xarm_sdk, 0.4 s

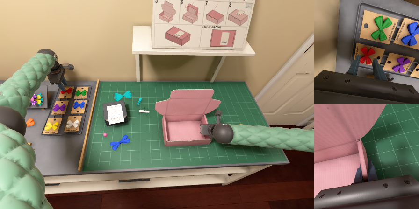R 663 -120 26, 60 1 -80, 2 -100 0, 10. L 927 699 58, 0 0 -100, -100 -4 0, 36. Base. Camera 249 224 796, 59 -9 -80, -5 -100 7
right.set_servo_cartesian([662.8, -119.8, 26.0, 179.8, -36.6, 1.4])
right.set_gripper_position(74)
left.set_servo_cartesian([927.2, 698.6, 58.5, -179.7, -0.2, -87.6])
left.set_gripper_position(275)
base.move(0.0, 0.0, 0.0)

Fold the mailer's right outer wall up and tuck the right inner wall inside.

right.set_servo_cartesian([663.5, -119.8, 23.1, 179.7, -37.8, 1.2])
right.set_gripper_position(63)
left.set_servo_cartesian([928.1, 699.1, 27.7, -179.7, 0.1, -87.4])
